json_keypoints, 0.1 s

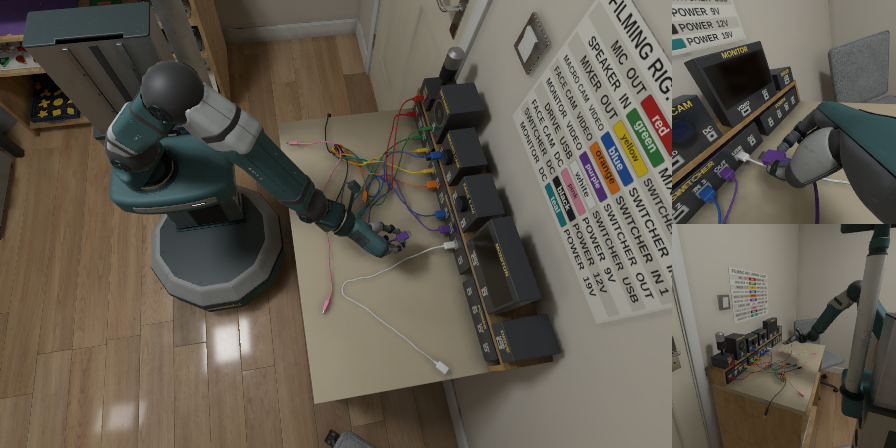R 341 592 108, -19 81 -55, 97 23 0, 5, tips 16 35 124, 15 65 125, 6 45 63. Base. Camera 637 352 996, -37 10 -92, 17 98 4
{"arm": {"points": [364.4, 494.3, 174.1, 329.3, 589.2, 108.4, 353.4, 594.9, 108.4], "thumb": [16.3, 35.0, 123.8], "index": [15.5, 64.5, 124.8], "middle": [6.3, 45.0, 62.5]}, "base": [0.0, 0.0, 0.000]}

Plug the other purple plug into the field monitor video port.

{"arm": {"points": [364.4, 494.4, 173.7, 331.5, 589.8, 108.1, 350.9, 594.4, 108.1], "thumb": [19.2, 59.6, 112.8], "index": [20.0, 39.2, 114.9], "middle": [6.3, 44.7, 62.8]}, "base": [-9.4, 0.0, 0.000]}
